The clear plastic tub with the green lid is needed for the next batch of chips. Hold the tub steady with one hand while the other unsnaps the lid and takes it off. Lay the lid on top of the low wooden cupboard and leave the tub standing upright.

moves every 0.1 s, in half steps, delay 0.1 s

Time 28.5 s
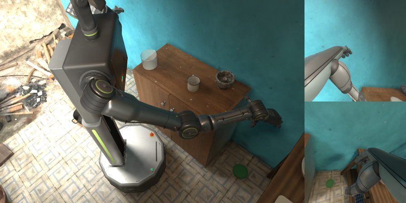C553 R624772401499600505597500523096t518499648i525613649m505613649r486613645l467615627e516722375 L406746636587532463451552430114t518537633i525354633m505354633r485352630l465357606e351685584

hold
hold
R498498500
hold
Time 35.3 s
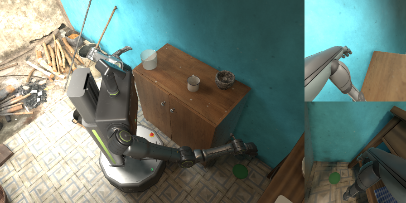C553 R624871402499600505597500523083t518487647i518624648m507552589r488548579l475546571e517822375 L406845636587532463451552429114t518537633i525354633m505354633r485352630l465357606e352785584

hold
hold
hold
R500502498 L500500498
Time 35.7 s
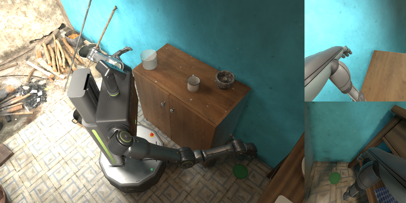C553 R624872402499600505597500523083t518487647i518624648m507552589r488548579l475546571e517822375 L406846636587532463451552429114t518537633i525354633m505354633r485352630l465357606e352785584

R500506500e502504502 L500504498e502510502
R500512500e502512502 L500512498e502516502
R498520500e500522502 L498520498e502526502
R498528498e500530502 L498528498e502532502
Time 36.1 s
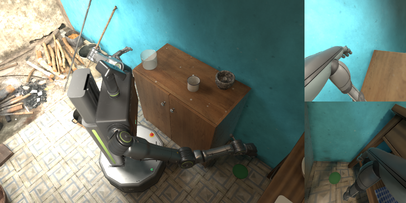C553 R624873402499600505597500523083t518487647i518624648m507552589r488548579l475546571e517823375 L406847636587532463451552430114t518537633i525354633m505354633r485352630l465357606e352786584

R498536498e500538500 L498536498e502540502
R500544498e502544502 L500544498e502548502
R500552498e502548502 L500550500e502556500
R500558498e500550502 L500558500e504564499
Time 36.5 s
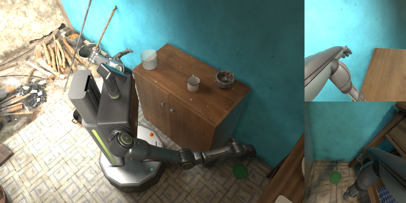C553 R624879402499600505597500523083t518487647i518624648m507552589r488548579l475546571e517829375 L406853636587532463451552429114t518537633i525354633m505354633r485352630l465357606e352792584

R498560498e500550502 L500560498e504566499
R498554500e500550502 L500554498e504562499
R498550500e500548502 L498548498e502554500
R500544500e502548502 L498544498e500548502
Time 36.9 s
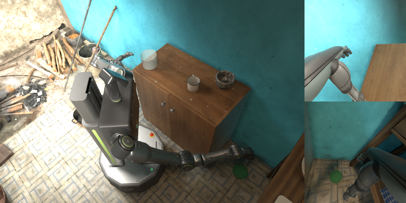C553 R624890402499600505597500523083t518487647i518624648m507552589r488548579l475546571e517839375 L406864636587532463452552429114t518537633i525354633m505354633r485352630l465357606e352805583

R500548498e502550502 L498548498e500552502
R500550498e502552502 L500550498e502554502
R498552498e500552500 L500552500e502558500
R498550498e500550502 L500550500e502554500
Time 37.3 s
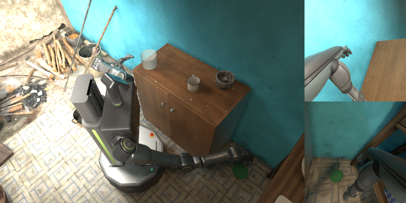C553 R624899402499600505597500523083t518487647i518624648m507552589r488548579l475546571e517848375 L406872636587532463451552429114t518537633i525354633m505354633r485352630l465357606e352814583

R498548498e500548502 L498548498e502552500
R500544500e502546502 L498542498e500546500
R500546500e502548502 L498546498e500550500
R500548500e502550502 L500548500e500552502
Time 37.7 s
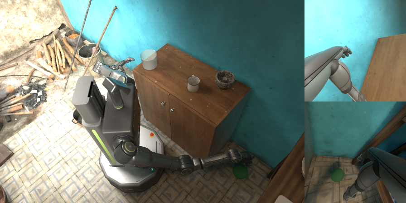C553 R624906402499600505597500523083t518487647i518624648m507552589r488548579l475546571e516854375 L406880636587532463451552429114t518537633i525354633m505354633r485352630l465357606e352820583

R498550498e500552500 L500550500e500554502
R498548498e500550500 L500548498e500552502
R500548498e500548500 L500546498e502552500
R500548498e502548502 L500548498e502552500
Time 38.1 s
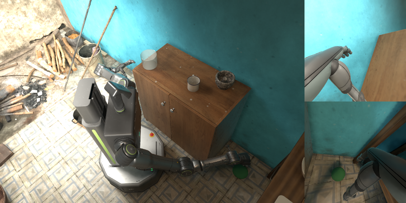C553 R624916402499600505597500523083t518487647i518624648m507552589r488548579l475546571e516865375 L406889636587532463451552429114t518537633i525354633m505354633r485352630l465357606e352831583

R500548500e502548502 L500548498e502554500
R500544500e502550502 L498546498e500550502
R498548500e500552502 L498548498e500552500
R498550500e500552500 L498548500e502554502
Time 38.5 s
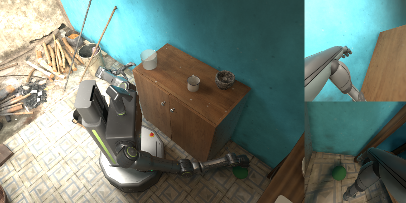C553 R624923402499600505597500523083t518487647i518624648m507552589r488548579l475546571e517871375 L406897636587532463451552429114t518537633i525354633m505354633r485352630l465357606e352837583

R498552498e500550500 L500550500e502554502
R500550498e502548500 L500548500e502554500
R500548498e502548500 L500548498e500552500
R500546498e502548500 L500546498e500550500
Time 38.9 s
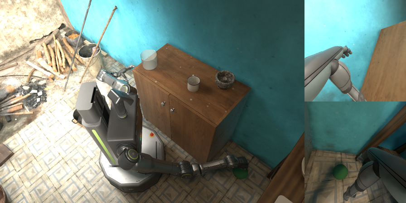C553 R624932402499600505597500523083t518487647i518624648m507552589r488548579l475546571e517880375 L406906636587532463451552429114t518537633i525354633m505354633r485352630l465357606e352846583

R500546500e502548502 L500546498e500550500
R500544500e502548502 L500546500e500550502
R500548500e500550502 L500548500e502552502
R498550500e500552502 L500550500e502554500
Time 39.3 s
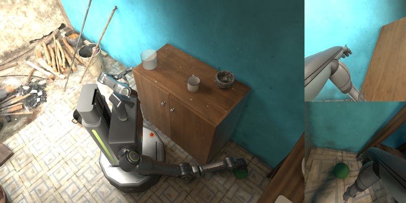C553 R624941402499600505597500523083t518487647i518624648m507552589r488548579l475546571e517891375 L406915636587532463451552429114t518537633i525354633m505354633r485352630l465357606e352856583

R498548500e500550500 L498548498e500552500
R498548500e500550500 L498548498e500552500
R500546498e502548500 L498546498e500550500
R500548498e502548500 L500546500e500550502
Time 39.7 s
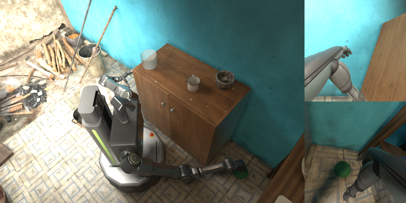C553 R624949402499600505597500523083t518487647i518624648m507552589r488548579l475546571e517897375 L406922636587532463451552429114t518537633i525354633m505354633r485352630l465357606e352863583

R500548498e502548500 L500546500e500550502
R500548500e502550502 L500548500e500552502
R500550500e500552502 L500550498e502556500
R500550500e500552502 L500550498e500554500
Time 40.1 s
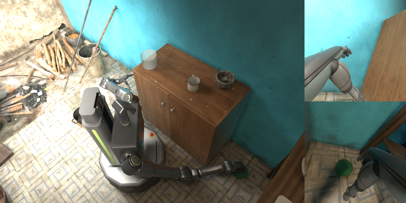C553 R624959401499600505597500523083t518487647i518624648m507552589r488548579l475546571e517908375 L406932636587532463451552429114t518537633i525354633m505354633r485352630l465357606e352873583

R500550500e500552500 L500550498e500554500
R500548500e500552500 L500548500e500550502
R500542500e502552500 L500542500e498544502
R500534500e502548500 L500534500e498536502
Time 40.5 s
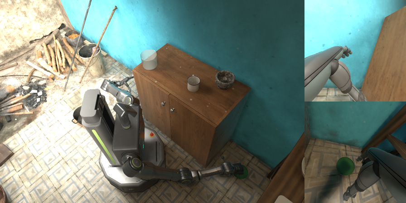C553 R624966402499600505597500523083t518487647i518624648m507552589r488548579l475546571e517914375 L406940636587532463451552429114t518537633i525354633m505354633r485352630l465357606e352880583

R500526498e502536500 L500526500e498528502
R500518500e500524500 L500518500e500522500
hold
hold
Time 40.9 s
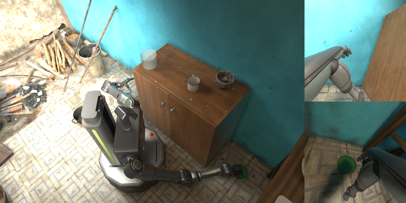C553 R624972401499600505597500523083t518487647i518624648m507552589r488548579l475546571e517921375 L406945636587532463451552429114t518537633i525354633m505354633r485352630l465357606e352885584

R498500500
L500500498
hold
hold
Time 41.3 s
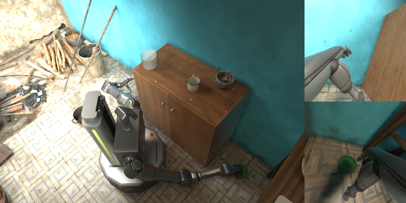C553 R624972402499600505597500523083t518487647i518624648m507552589r488548579l475546571e517922375 L406945636587532463451552429114t518537633i525354633m505354633r485352630l465357606e352885584

hold
R500502500 L500502500
R500512500e502512500 L500512500e502518500
R500528500e502528500 L500528500e500534500
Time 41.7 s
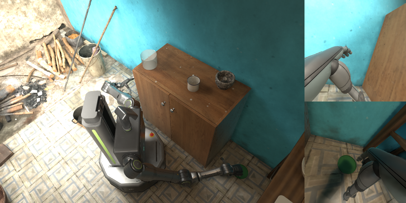C553 R624972402499600505597500523083t518487647i518624648m507552589r488548579l475546571e517922375 L406946636587532463451552429114t518537633i525354633m505354633r485352630l465357606e352885584

R500546498e500544500 L500544498e502550500
R500552498e500550500 L500552498e502558500
R500548500e500550500 L500548498e500554500
R500534500e502542500 L500534500e500538502
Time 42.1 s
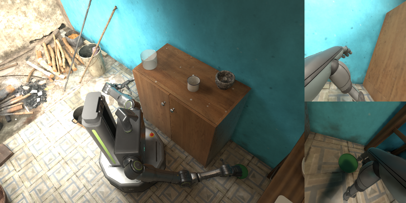C553 R624980402499600505597500523083t518487647i518624648m507552589r488548579l475546571e517930375 L406954636587532463451552429114t518537633i525354633m505354633r485352630l465357606e352895583

hold
hold
hold
hold
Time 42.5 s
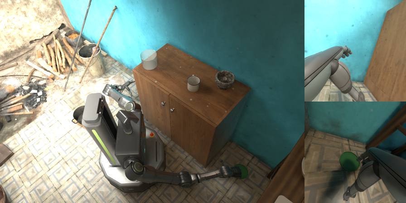C553 R624983402499600505597500523083t518487647i518624648m507552589r488548579l475546571e517933375 L406957636587532463451552429114t518537633i525354633m505354633r485352630l465357606e352896584

R499518504498500500500t500501500i500498500
R498536509t500503501i500497501m500500499
R497558513t500509502i500492502m500500497r500501498l500501498
R497568515t500505501i500499500m501500500r500501500l500500499
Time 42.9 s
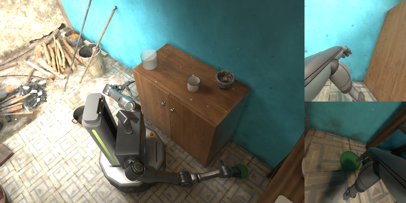C553 R624986402499600504597500523080t518488647i518619649m507552589r488548579l475546571e517933376 L406957636587532463451552429114t518537633i525354633m505354633r485352630l465357606e352897584

R497568515t500503501m500500501
R497560515500500498500t500505501i500497501m500500499r500500499l501500499
R498546511t500502500i500498500m500500501r500499500l501500500
R497534507t500502499i500497499
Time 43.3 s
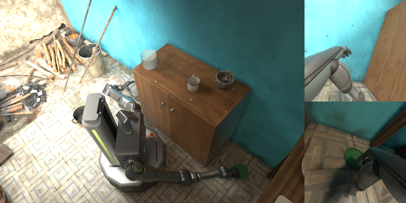C553 R623998405499600504597500523070t518496649i518616650m507552587r488548578l475546570e517932380 L406957636587532463451552429114t518537633i525354633m505354633r485352630l465357606e352897584

R496520499t500500499i500500499m500500501r500500501l500500501
R492508493500498500500t500502499i500500498
R487502486498496500500t500504499i500498499
R482498481t500504500i500496500
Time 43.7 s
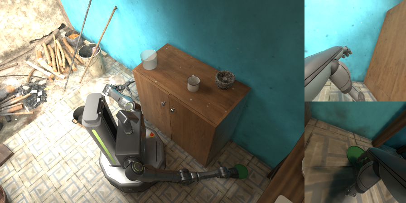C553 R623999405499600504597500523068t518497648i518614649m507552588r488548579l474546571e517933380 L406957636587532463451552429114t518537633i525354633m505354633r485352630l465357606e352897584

R477498478498496498500t500505500i500494500
R474500475500494498500i500497500
R472500475500494500500t500507501i500493501m500500498r500500498l501500499
R472498475500494500500t500509501i500492501m500500496r500500496l501500497
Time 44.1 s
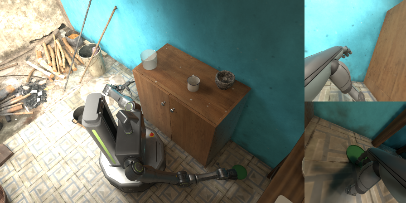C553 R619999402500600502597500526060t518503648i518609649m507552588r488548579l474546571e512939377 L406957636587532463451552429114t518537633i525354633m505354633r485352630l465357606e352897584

R472498475498494500500t500511500i500489500
R472500475498494500500t500505500i500495500m500500496r500500496l501501497
R472500475498494500500t500507499i500493499m500500496r500500497l501501497
R472500475498494500500t500506499i500494499m500500496r500500497l501501497
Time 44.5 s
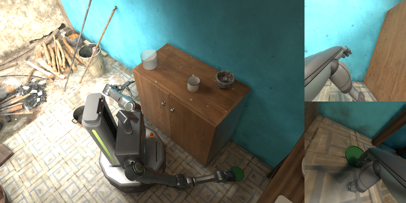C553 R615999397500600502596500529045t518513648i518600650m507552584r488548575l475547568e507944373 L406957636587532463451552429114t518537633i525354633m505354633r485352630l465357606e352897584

R472500475498494500500t500508499i500491500m500500496r500501497l500500497
R473500477500494500500t500503499i500497500m500500496r500501497l500500497
R474500477500494500500t500503499i500496500r500501497
R477500478500494502500t500499499i500501500m500500497r500501497l500501498
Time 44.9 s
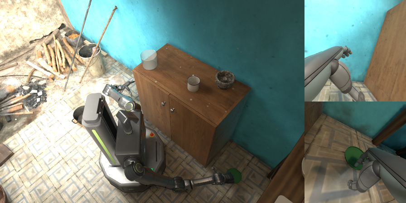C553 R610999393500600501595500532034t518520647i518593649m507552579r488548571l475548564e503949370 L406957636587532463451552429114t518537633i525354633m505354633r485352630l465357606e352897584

R482500483498494502500t500502500i500498500m500501497r500501497l500501498
R487500486t500498500i500501500
R497500495t500501500i500497500r499501498l500501499
R506500499t500498500i500501500r499502499l500501499
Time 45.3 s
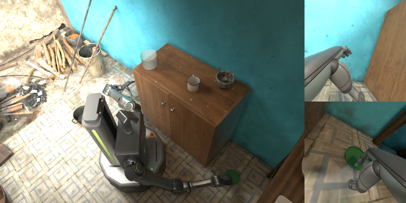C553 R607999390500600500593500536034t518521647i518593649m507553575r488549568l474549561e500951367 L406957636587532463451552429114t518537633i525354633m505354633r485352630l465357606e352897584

R513500503t500502500i500497500
R515500505500500500500t500499500i500501500
R516500507t500502500i500499500
R516500507t500498500i500503500
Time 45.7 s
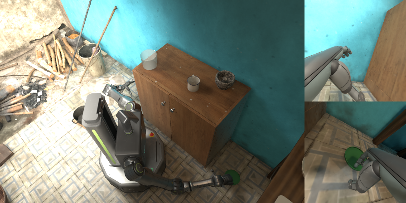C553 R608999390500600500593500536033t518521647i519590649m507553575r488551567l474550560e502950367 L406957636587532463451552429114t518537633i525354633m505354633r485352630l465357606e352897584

R514500507t500501500i500501500
R513500505t500498500i500503500
R511500504t500502500i500500501
Ri500499500
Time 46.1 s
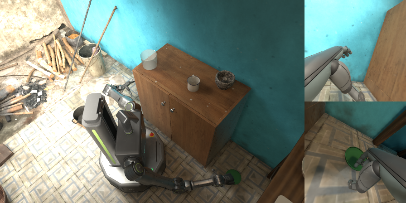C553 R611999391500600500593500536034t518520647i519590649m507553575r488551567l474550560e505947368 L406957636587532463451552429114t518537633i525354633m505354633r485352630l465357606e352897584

R504500501
Rt500502500
hold
hold
